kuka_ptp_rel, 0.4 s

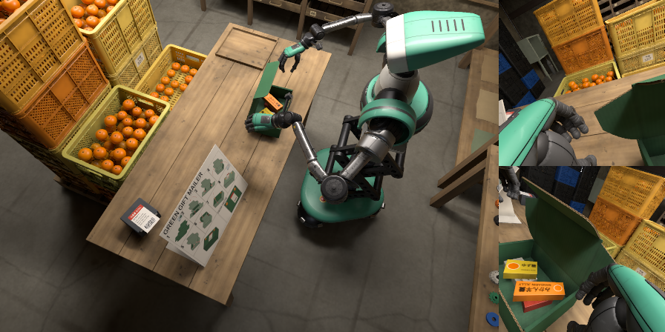R joints 51 70 -58 114 80 -36 12, 490 -171 169, 3 34 -94, 86 47 20, 31, tips 15 24 124, 21 69 125, 4 69 125, -12 70 122, -27 72 110. L joints 46 66 -51 124 26 -63 81, 527 216 197, 30 -20 -93, -93 -28 -24, 31, tips 15 -24 124, 21 -69 125, 4 -70 125, -12 -70 121, -28 -73 109. Torso joints 287. Base. Camera 282 1014 1409, 15 -43 -89, -94 -34 1

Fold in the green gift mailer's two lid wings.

R: PTP_REL {A1 0.76, A2 -1.00, A3 2.30, A4 -7.33, A5 5.55, A6 -1.98, A7 8.03}
R: GRIP(30.5)
L: PTP_REL {A1 1.72, A2 2.15, A3 2.82, A4 -14.00, A5 29.81, A6 14.67, A7 -18.48}
